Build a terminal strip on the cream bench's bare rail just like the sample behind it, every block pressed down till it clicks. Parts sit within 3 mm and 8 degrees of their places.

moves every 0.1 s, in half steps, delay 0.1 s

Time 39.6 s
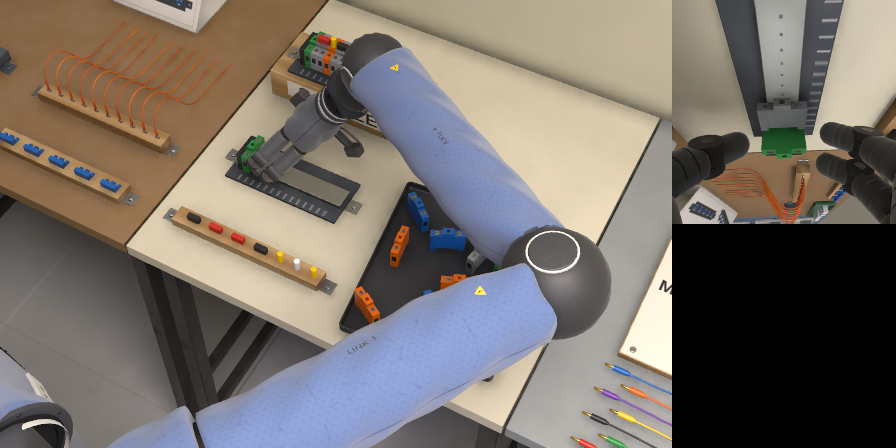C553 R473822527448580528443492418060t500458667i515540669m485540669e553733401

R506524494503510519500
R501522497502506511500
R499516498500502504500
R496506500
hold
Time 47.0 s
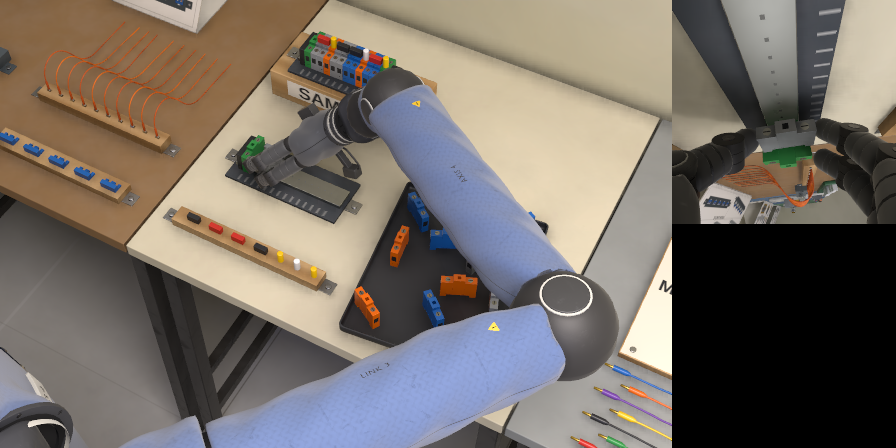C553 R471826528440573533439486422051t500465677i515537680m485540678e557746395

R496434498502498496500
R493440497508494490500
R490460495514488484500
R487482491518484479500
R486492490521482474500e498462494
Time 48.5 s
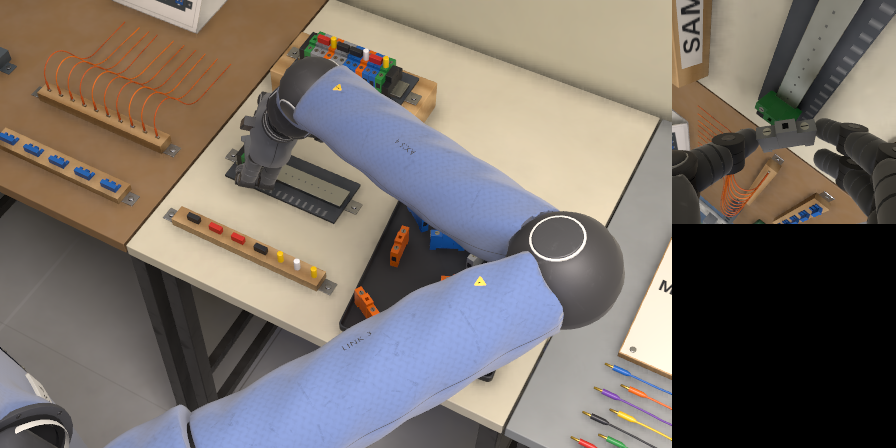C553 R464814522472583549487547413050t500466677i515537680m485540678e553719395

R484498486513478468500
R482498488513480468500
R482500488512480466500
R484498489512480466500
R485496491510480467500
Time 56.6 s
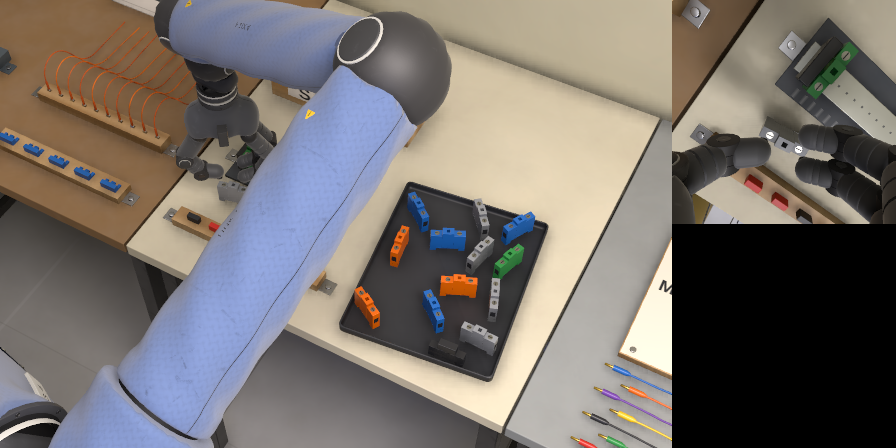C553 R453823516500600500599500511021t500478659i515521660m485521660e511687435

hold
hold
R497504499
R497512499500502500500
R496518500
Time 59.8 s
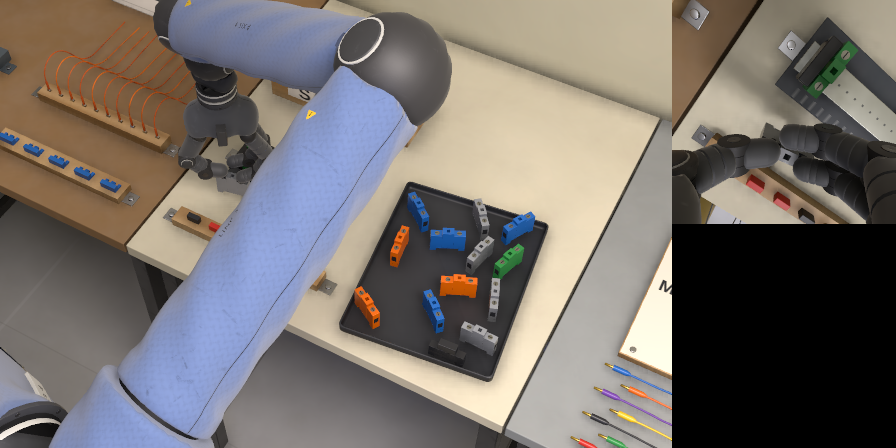C553 R453821516500600500600500509004t500485659i515506658m485519661e511688435

R504456507499524498500
R505480511500532500500t500506496i500499500
R509494513500538500500
R509500513498540501500
R508498512499540498500
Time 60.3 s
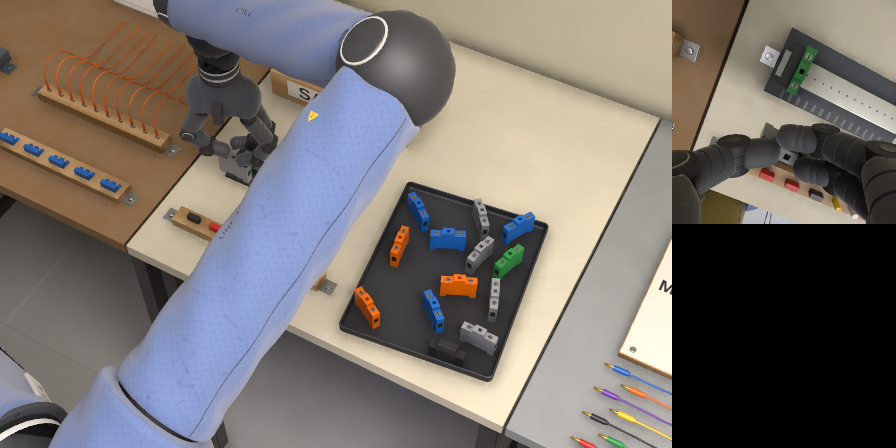C553 R455814518500600500599500483003t500485659i515504657m485519661e512685433

R508498512499540498500
R508498512500540500500e504514507
R509498511500540500500
R509498511501540497500
R508500512499540498500
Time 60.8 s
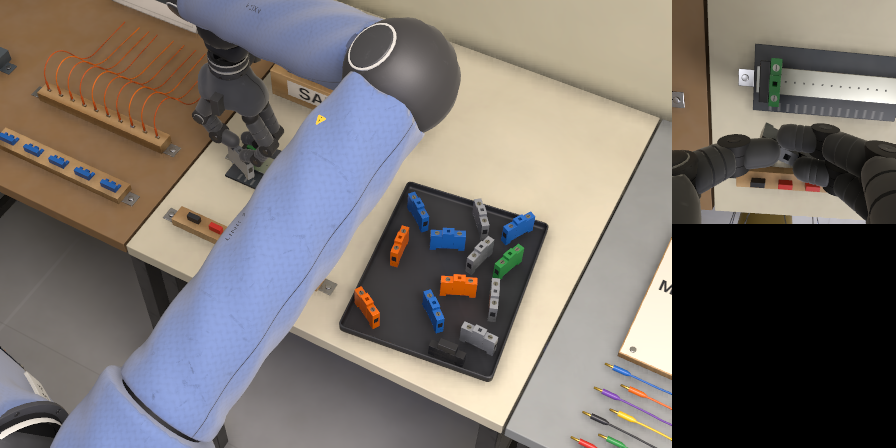C553 R458814521499600499586500449003t500485659i515504657m485519661e513688434

R507498515500540500500
R509498513500540500500
R508498512501540497500
R508498512499540498500
R508498512499542498500
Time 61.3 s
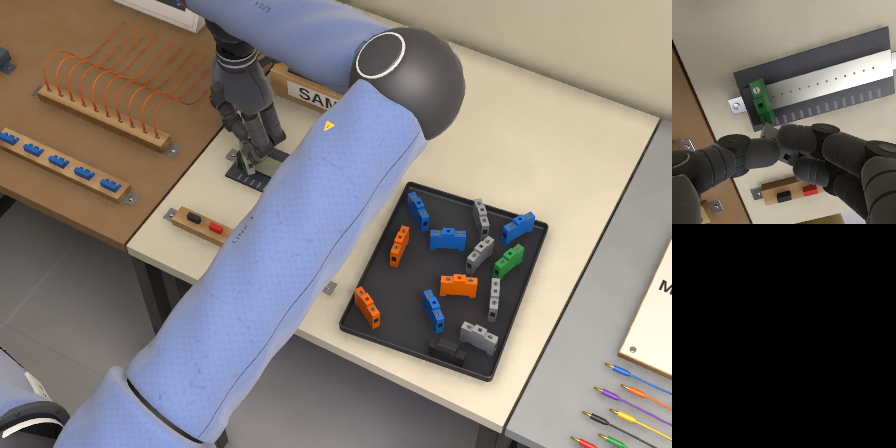C553 R461814525500600499562500421003t500485659i515504657m485519661e515693435

R508498512500540500500e491494504
R508498512502540499500e485484503
R509496513501540497500e492496505
R509498513499542498500e503516508
R510500512500542500500e505520508
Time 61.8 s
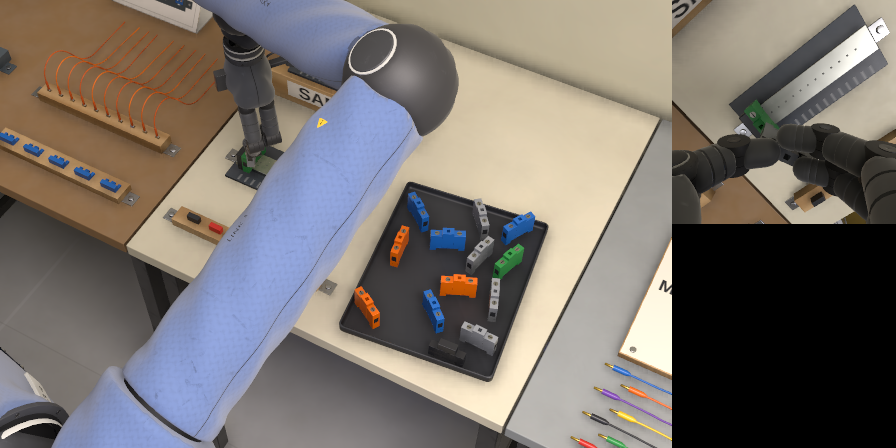C553 R463814528500600499533499406003t500485659i515504657m485519661e513692436

R510500512500540500500e504518507
R508500512500538500500e496504505
R505510511499536498500e487498509
R503528508499528498500e491510513
R503542505499518498500
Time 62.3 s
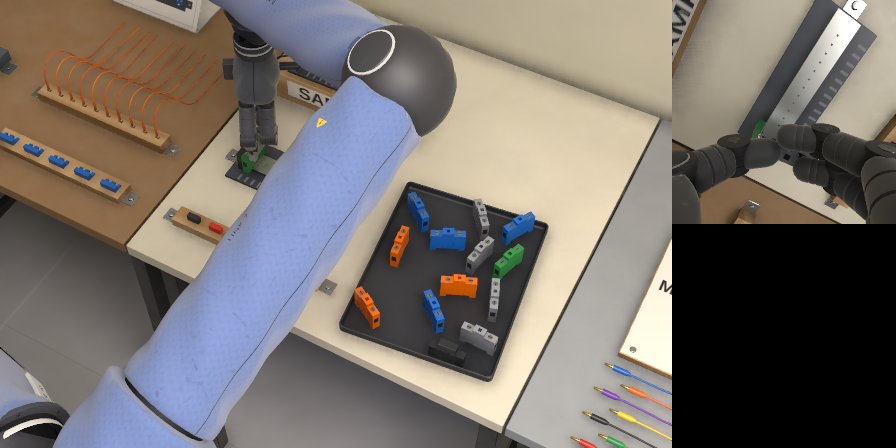C553 R466815531499600498497498400003t500485659i515504657m485519661e513694438

R501540502
R498528501502502499500
R497510499
hold
hold
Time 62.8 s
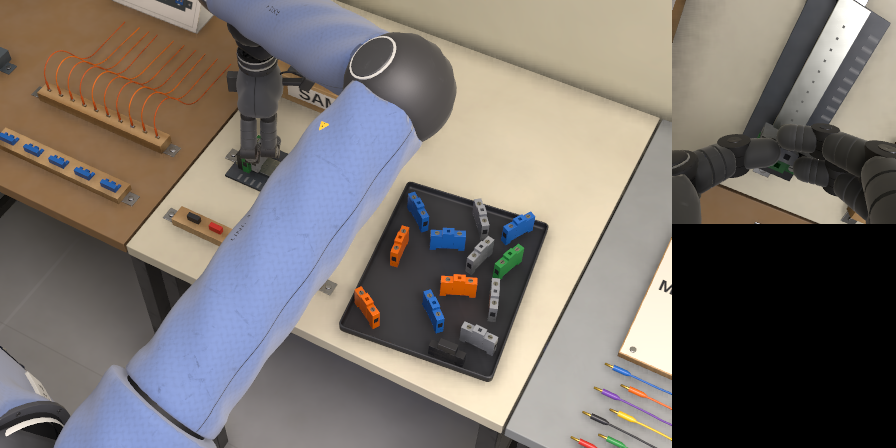C553 R467823531499600498489498401003t500485659i515504657m485519661e513699440

hold
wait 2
R493502504498500501500
R490506506
R492510505
R495510503
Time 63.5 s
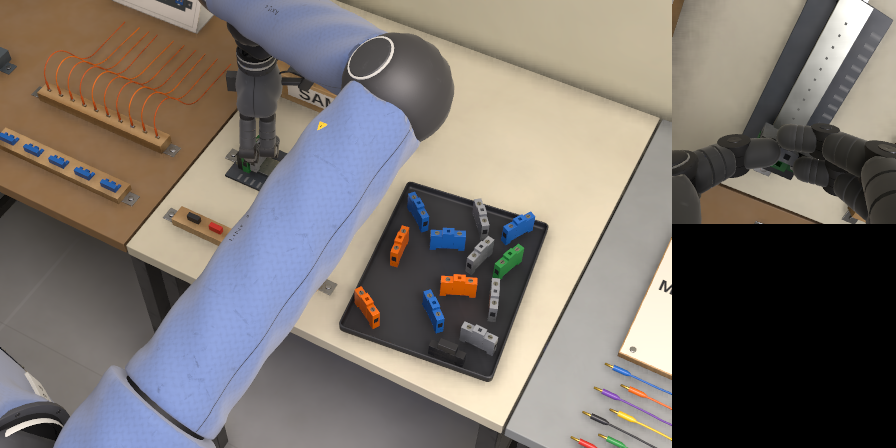C553 R467824532499600498489498401003t500485659i515504657m485519661e512700441

R496510500500502500500
R496510500
R497512499
R497514499
R497518499
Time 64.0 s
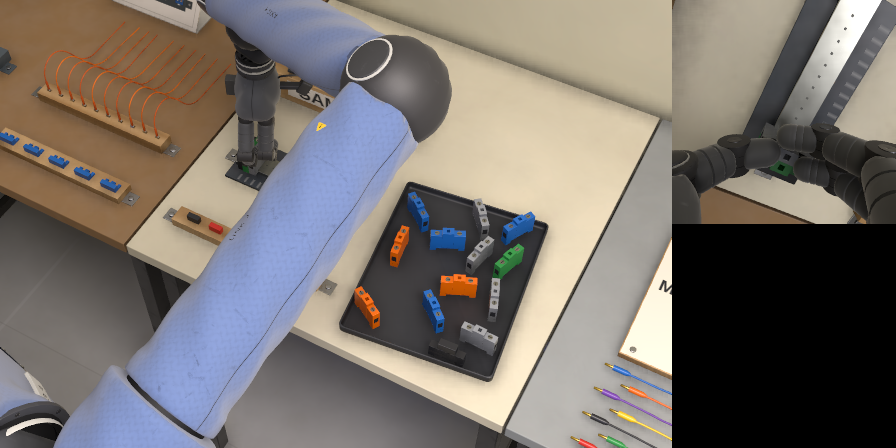C553 R466827533498600498488498401003t500485658i515504657m485519661e512702442

R498520501
hold
R497516499
R497508499
R497502499
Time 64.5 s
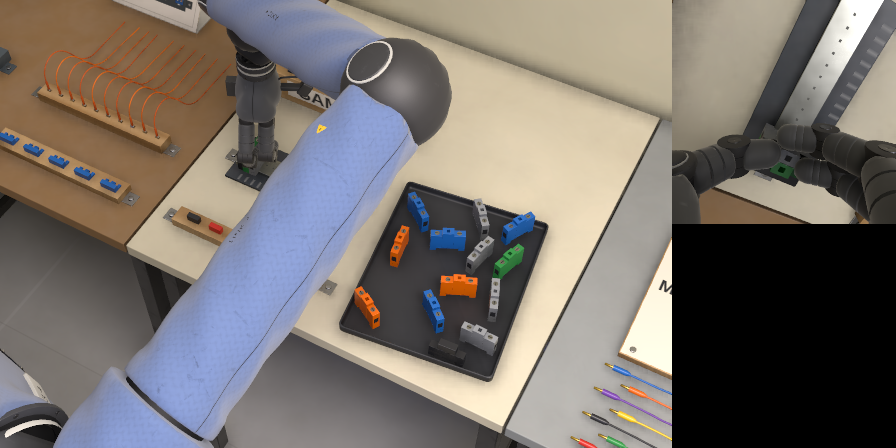C553 R466827533498600498488498401004t500486657i515504657m485520659e513702442

R497496499
R497490499
hold
hold
hold
R500484500t500503498m500495498
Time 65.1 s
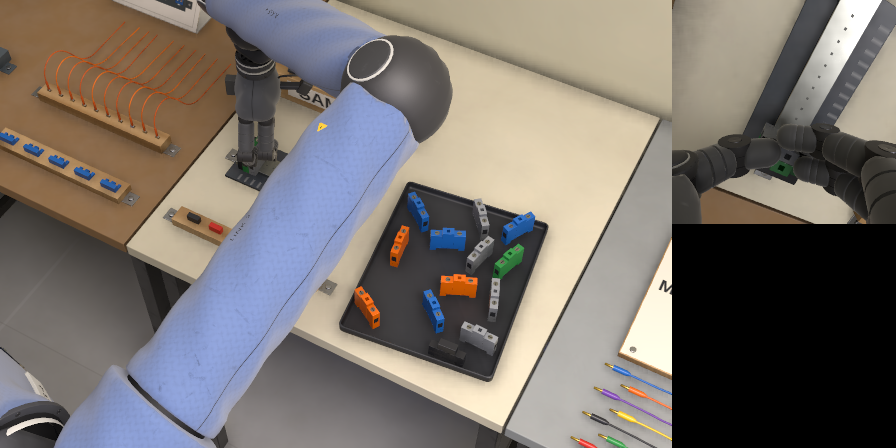C553 R466827533499600498488497401003t500486658i515504657m485519661e512702442

R507474496500498500500t500500499m500500499
R528472489500492500500t500498500i500502500m500502500
R552480478500488500500t500494501i500509501m500506500
R578490469500482500500t500491501i500516502m500507500e533482459
R593494464500478500500i500514502m500502499
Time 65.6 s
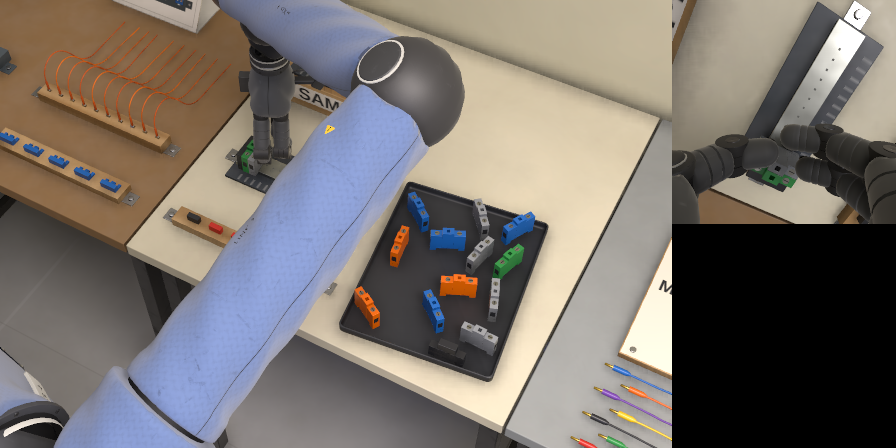C553 R474822530499600498494498400010t500483658i515509658m485522661e515698437

R601498461500478500500m500498499
R598498461500478500500t500499500i500504501
R600498459500478500500
R600496459502476499500
R601498461502476499500e534490450
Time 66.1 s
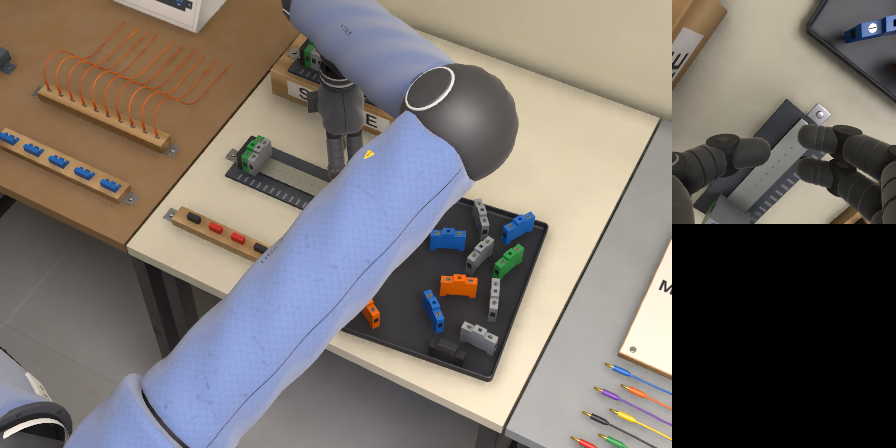C553 R501822520499600498515498401021t500477659i515520660m485522660e527694423

R601498461500478500500e529490453
R601498461500478500500e529494453
R601498461502478499500e527496454
R601496461502478499500
R601496461500478500500e534514457
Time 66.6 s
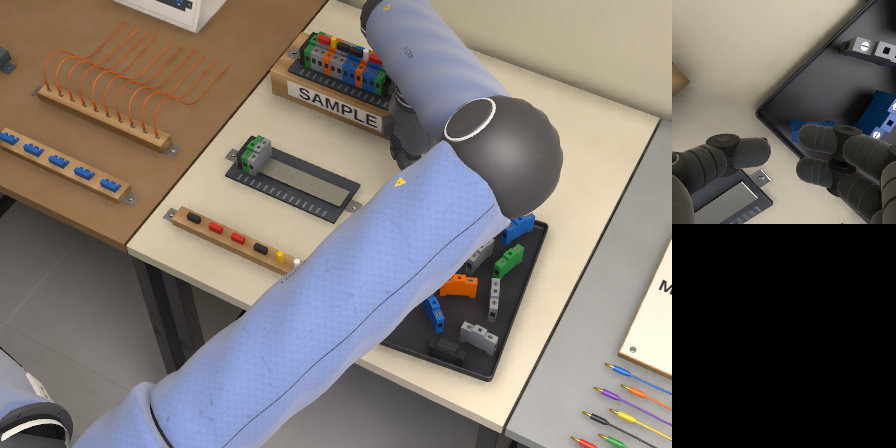C553 R528822509499600499535500406021t500477659i515521660m485522660e535691409

R599496462500478500500e538526456
R595500463502478499500e533524462
R573500470501482497500e527524471
R551496479501488497500e525530479
R524500489499494498500e516528492
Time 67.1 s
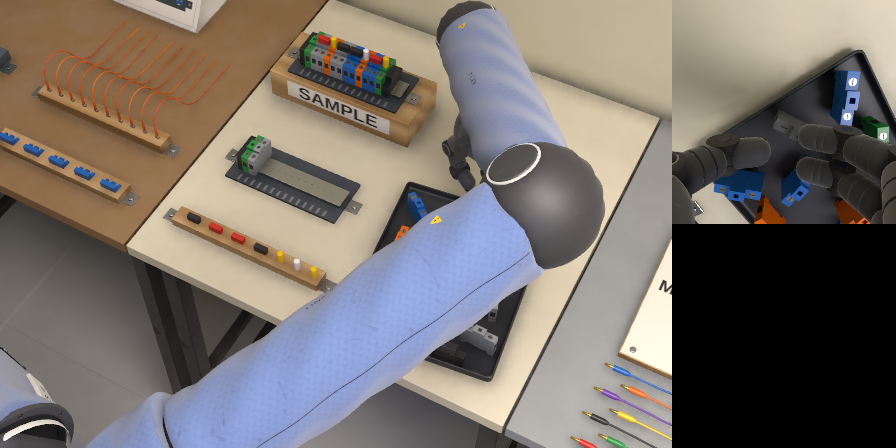C553 R550822501499600500551501414021t500477659i515521660m485522660e543694398

R508506497
R498504501
hold
hold
R497504499
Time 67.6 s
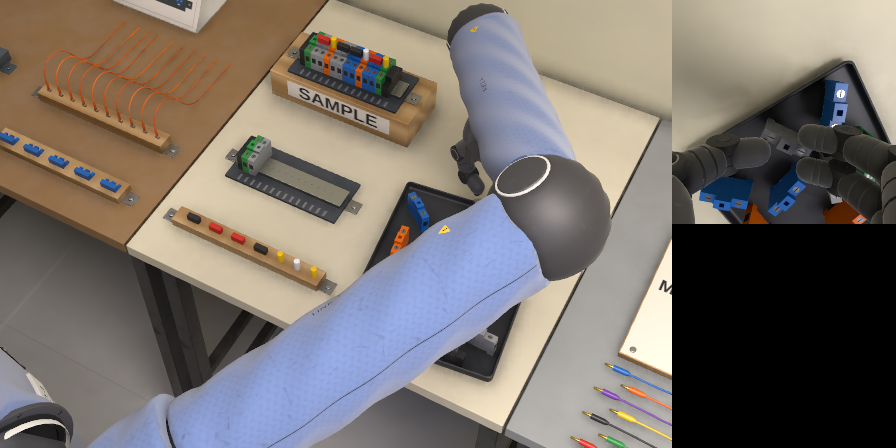C553 R554823500500600500553500415021t500477659i515521660m485522660e545698396

R498510497
R498516497
R499516498
R497516499
R497512499
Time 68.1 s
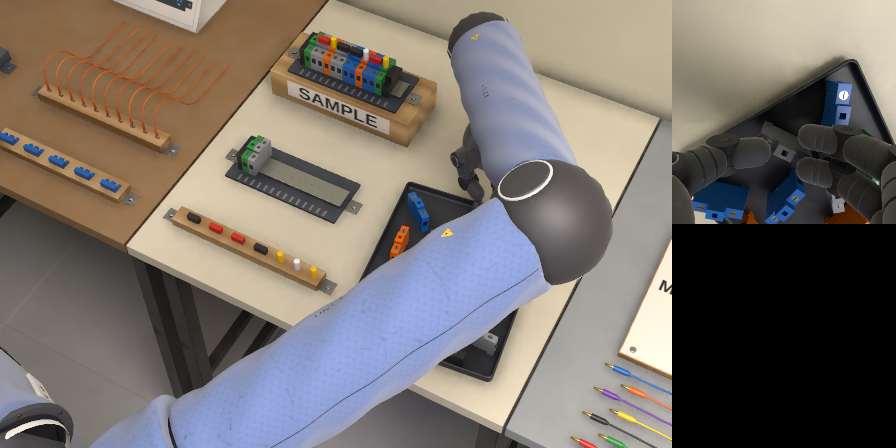C553 R554826499500600500553500415021t500477659i515521660m485522660e546699396

R497506499
R498502501
hold
hold
R497502499
hold
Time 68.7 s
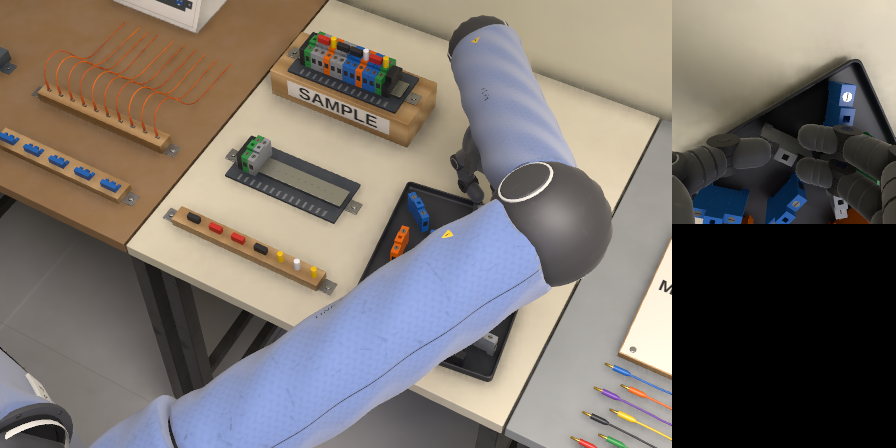C553 R554828499500600500553500415021t500478658i515521660m485521660e546701397

hold
Rt500504501i500496500m500496500
Ri500495500m500495500
Rt500504500i500495500
Rt500503500i500495500m500500501
Ri500495500m500501500
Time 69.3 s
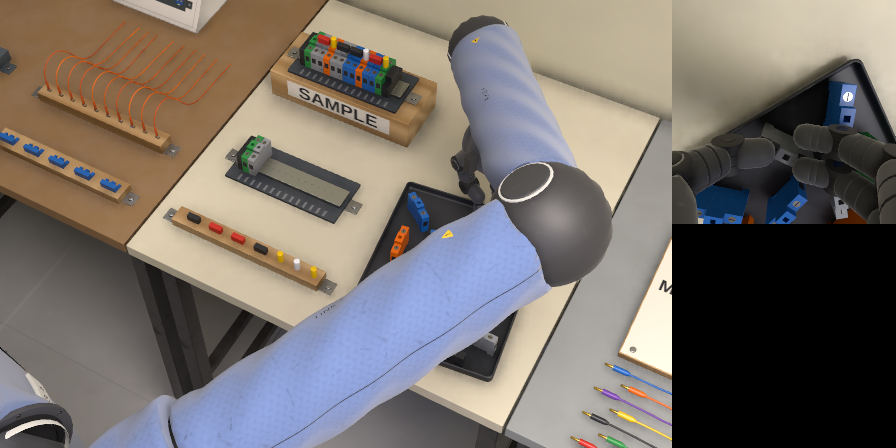C553 R554828499500600500553500415013t500481658i515516660m485518660e547701397

Rt500503500i500495500
Rt500503501i500495500
Rt500503501i500495500
Rt500499500i500500499m500499500
Rt500500499i500500499m500497499
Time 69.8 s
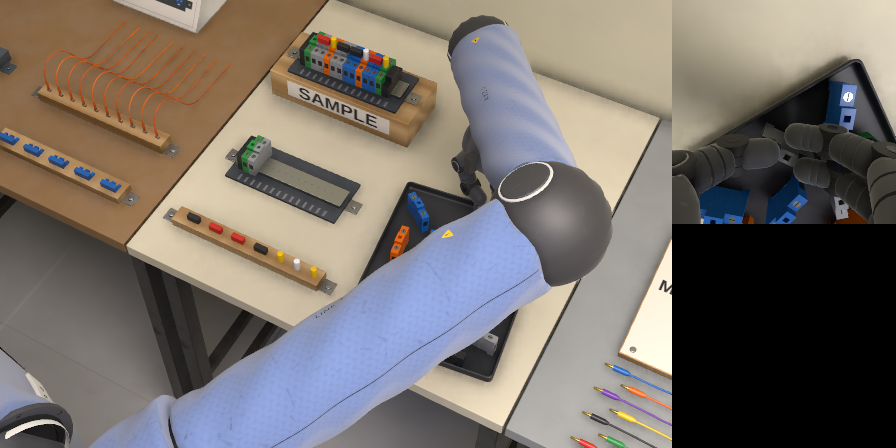C553 R554828499500600500553500415007t500485658i515510660m485519660e546701397

Rt500503498i500498498m500495498
Rt500504498
Rt500505498i500497499m500495499
R497496499
R497490499m500494498
R497484499t500505498i500499500m500493498
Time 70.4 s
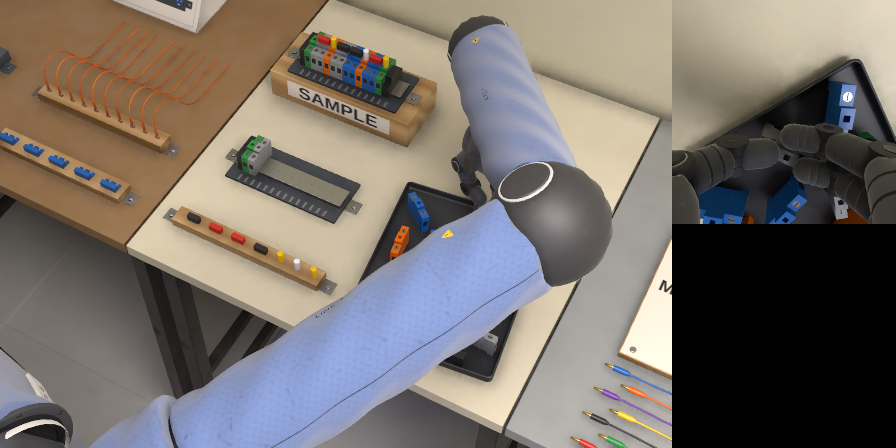C553 R554828499500600500553500415006t500485658i515506658m485519659e546701397

R496472500
R494446502
R486420504500502500500
R463416512500508500500t500506497i500499500m500492497
R436432522500514500500
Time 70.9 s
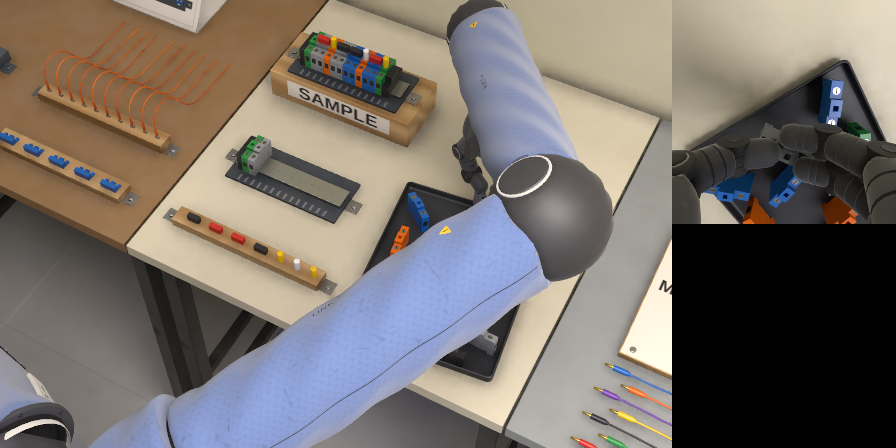C553 R553818500500600500553500415004t500485658i515505658m485519661e545695395

R411460531497520499500e475484535
R396484538497522499500e474496548
R390494540498524501500i500499500m500491496e476506551
R390498540500524500500
R387496539500526500500
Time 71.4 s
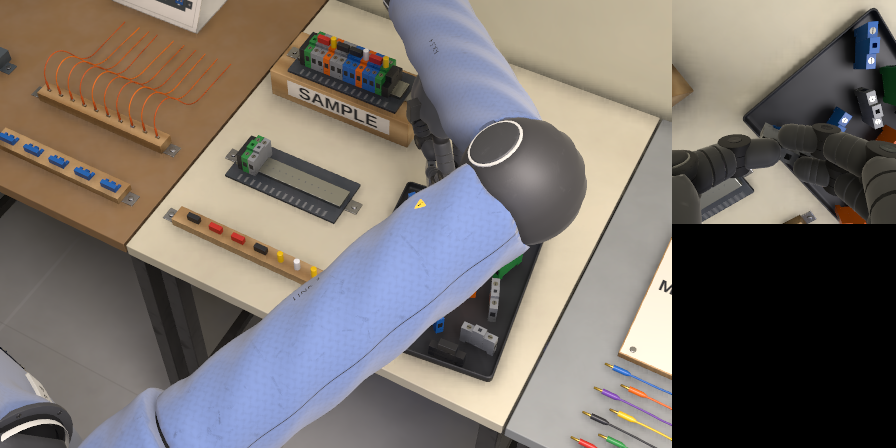C553 R531809508500600499537499407004t500486658i515504658m485519661e539690402

R386498540498526501500
R388498541498524501500e458496560
R388498541500524500500e446482561
R387498539500524500500e450490559
R389504538500526500500
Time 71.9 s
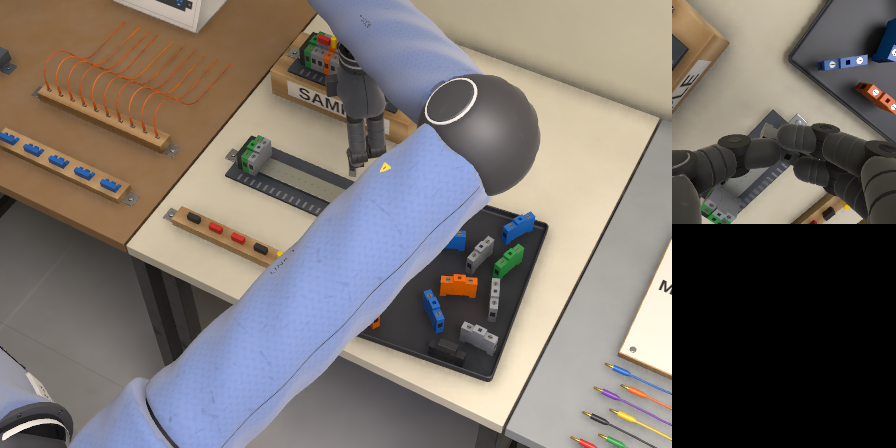C553 R505809517500600499517499402003t500486658i515504658m485519661e529689417

R392520539500524500500
R398538537500522500500
R409554532500520500500
R426560526500516500500
R451548517501510502500
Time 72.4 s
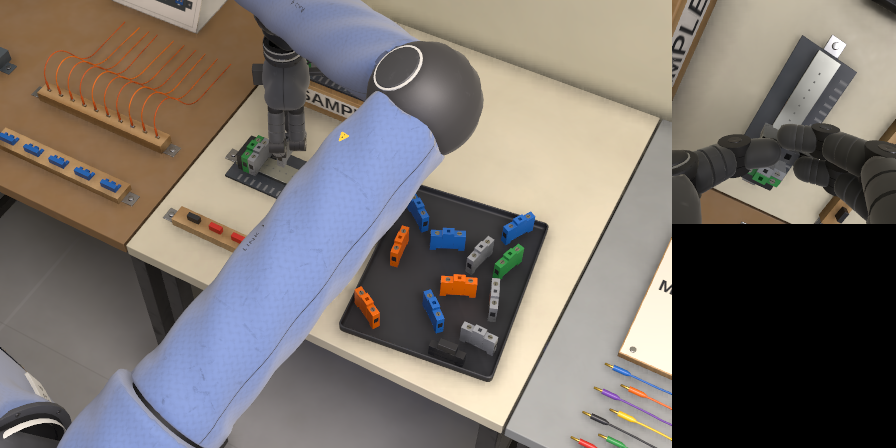C553 R476816527500600498494498400003t500486658i515504658m485519661e518696433

R477528508
R493508500501502502500
R497500499i500499500m500490495
hold
hold
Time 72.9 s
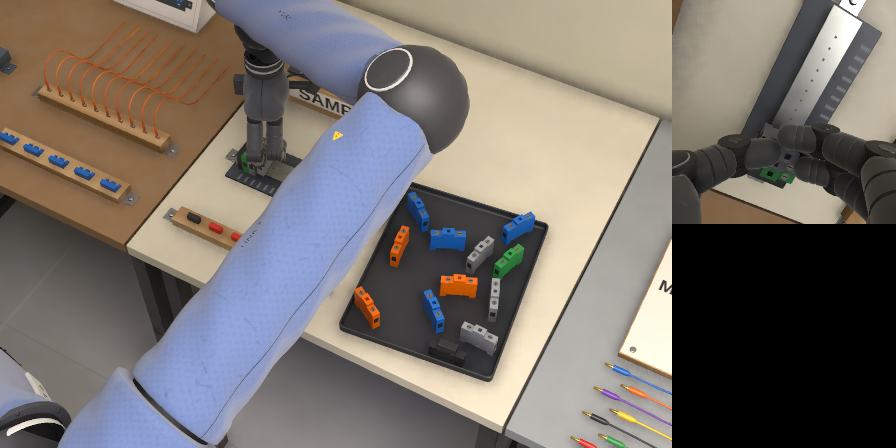C553 R470823530499600498489498401003t500486658i515504658m485519661e517702438

R497498499
hold
R497500502499500498500
R493504507497502499500
R491506508496502500500
R493508504497502499500
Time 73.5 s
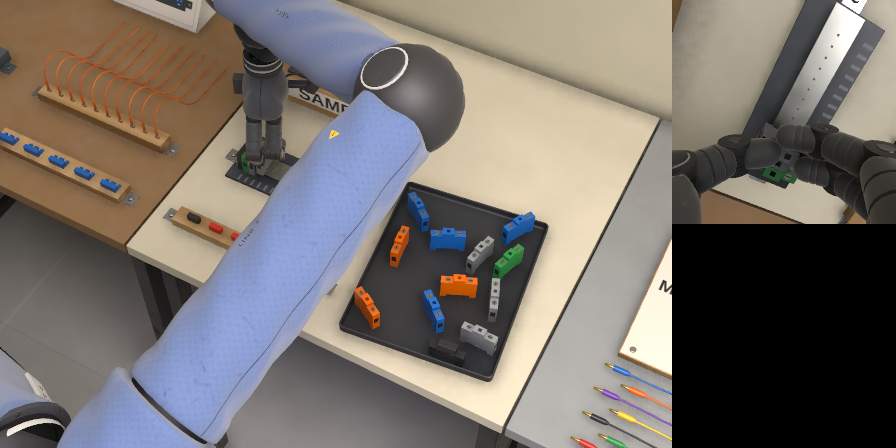C553 R469824531499600497488497401003t500486659i515503658m485519661e516702439

R494508502
R496510500
R496512500
R497514499
R497516499
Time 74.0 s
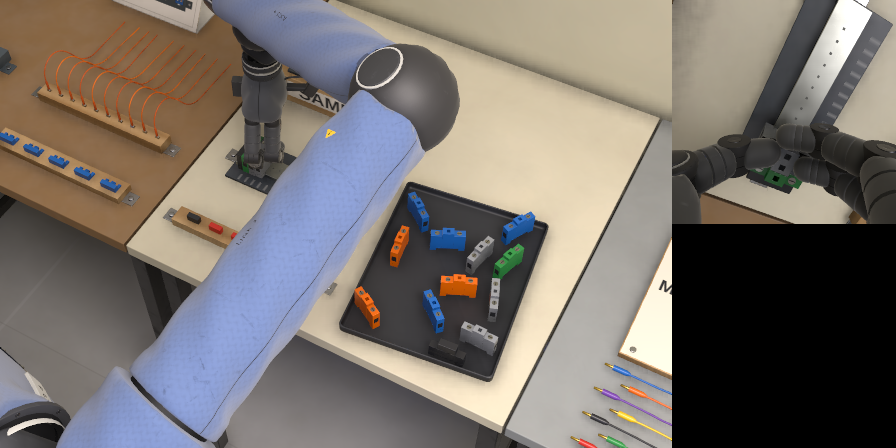C553 R468827531499600496488496401003t500486658i515503658m485519661e515704441

R497520499
R497520499
Rt500506498m500491498
R497514499
R497506499
R497498499
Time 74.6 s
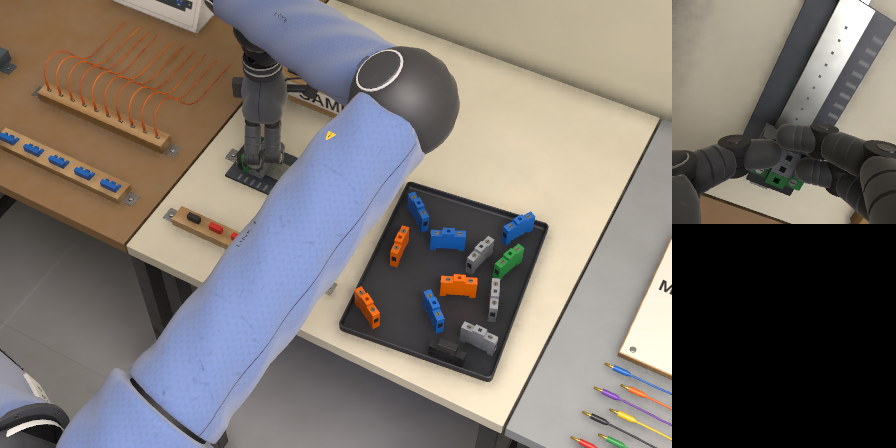C553 R468827531499600496488496401003t500486657i515503658m485521660e515705441

R496494498e494492502
R496492498
hold
hold
R497484499t500503498m500495498
R501474497t500500499m500500499
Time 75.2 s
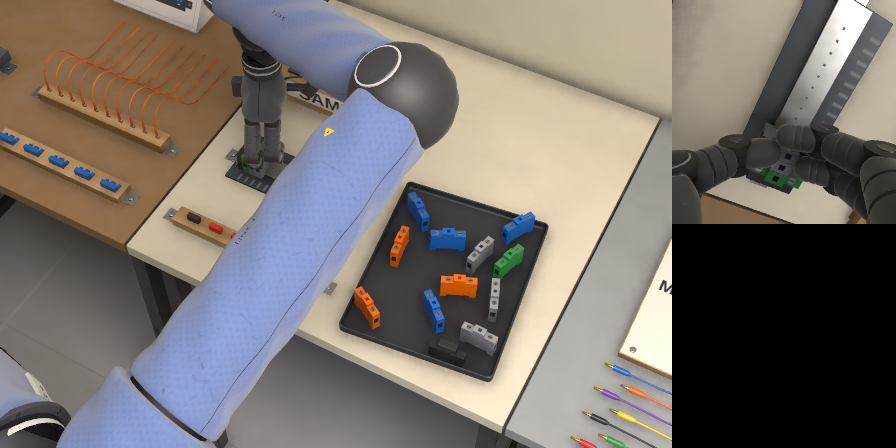C553 R468827531499600496488496401002t500486659i515503658m485519662e514703441

R513472487500498500500t500499500i500502500m500502500
R529480472t500494501i500509501m500506500
R552490455500496500500t500491501i500517502m500508500
R570496438502494499500t500493500m500503499
R580498429502492499500m500498499
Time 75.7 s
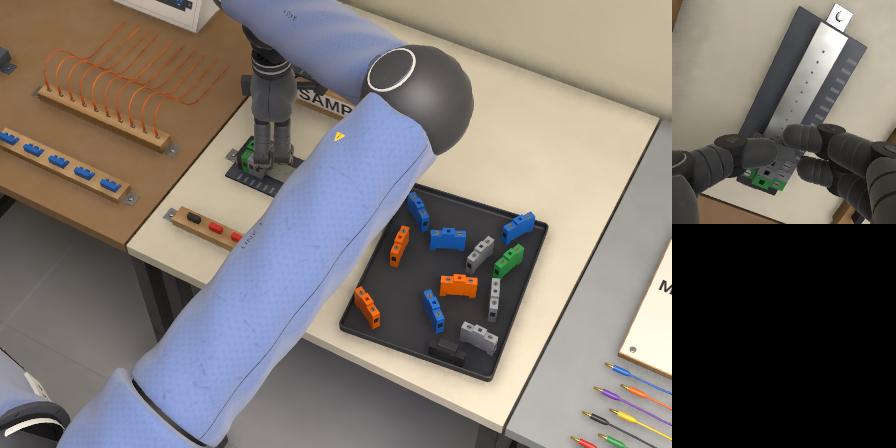C553 R475822526499600496489496401013t500481659i515511659m485524661e519700434

R584498427502492499500e562490422
R582498428500492500500i500502500e557490423
R580498429500494500500e553492420
R579498430500494500500m500499500
R580498429500492500500
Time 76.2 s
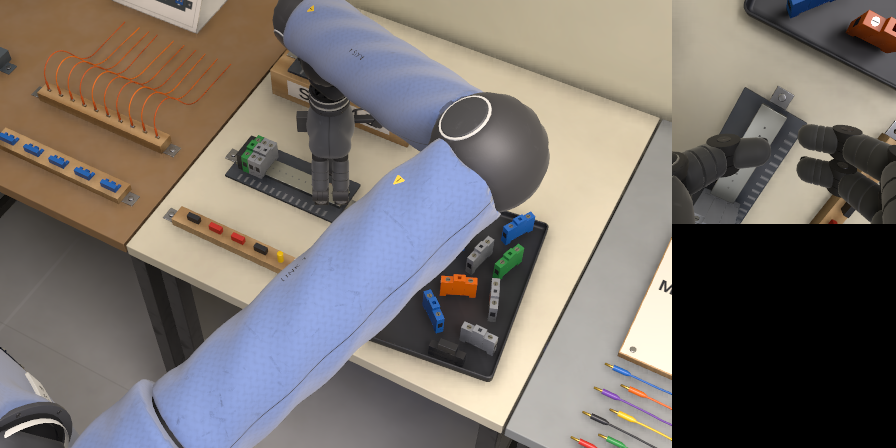C553 R496822508500600498496498400021t500478659i515521660m485522660e535696414

R580496429502492499500
R579498430502494499500e541498419
R568498439500494500500e530496433
R553498454
R530502473499498498500
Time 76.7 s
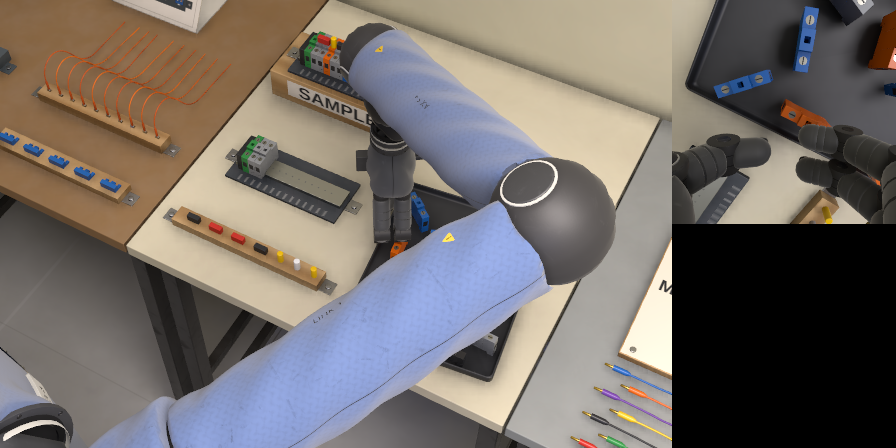C553 R517822490500600500502500400021t500478659i515521660m485521660e546695392

R513506487
hold
R497500499500500500500
hold
R497498499
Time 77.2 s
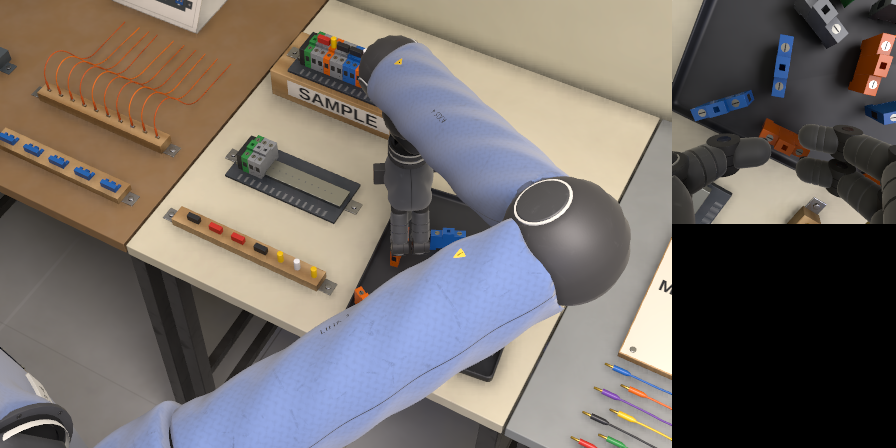C553 R522823486500600500503500400021t500478659i515521660m485521660e548696388

hold
R496504500
R496510500
R497516499
R497518499
